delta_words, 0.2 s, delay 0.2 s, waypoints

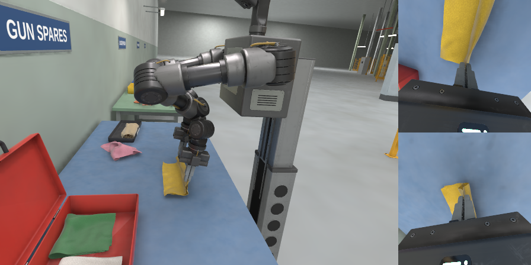R -55 480 1104, -20 98 -4, 96 20 18, 2. L -10 479 857, -20 98 -4, 96 20 18, 2. Base. Camera 1351, 2 32 95, 100 -7 0

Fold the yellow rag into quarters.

R right 35 down 32 away 6 tipleft 1 close 2 L right 35 down 32 away 6 tipleft 1 close 2
